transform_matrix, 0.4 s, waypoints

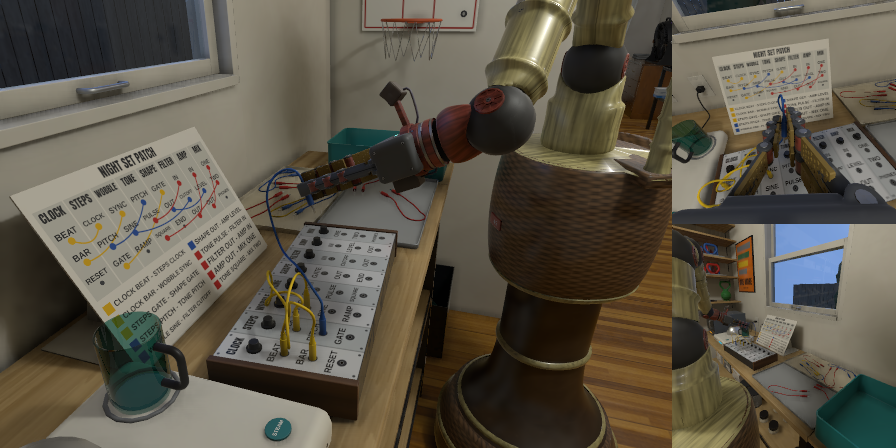R 672 369 1084, 81 -41 -42, -48 -87 -7, 8. Base. Camera 687 1012 1318, -7 -90 -42, -100 8 0
matrix: 0.343 -0.480 0.807 0.672 -0.259 -0.874 -0.411 0.369 0.903 -0.068 -0.424 1.084; gripper: 0.008
base: 0.000 0.000 0.000

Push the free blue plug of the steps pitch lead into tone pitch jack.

matrix: 0.027 -0.315 0.949 0.670 0.008 -0.949 -0.316 0.372 1.000 0.017 -0.023 1.014; gripper: 0.000
